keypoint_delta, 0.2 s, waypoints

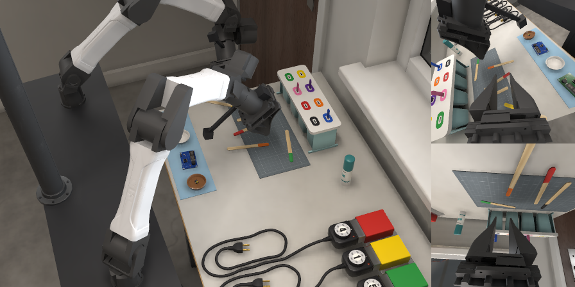R 68 1095 1015, 64 75 17, -24 -1 97, 27. L -14 1062 1133, 14 53 -84, -98 21 -3, 27. Camera 1171, -4 75 66, 100 5 0

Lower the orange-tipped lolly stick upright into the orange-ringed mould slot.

R478505510472522483478523484 L500500500505499500496501500
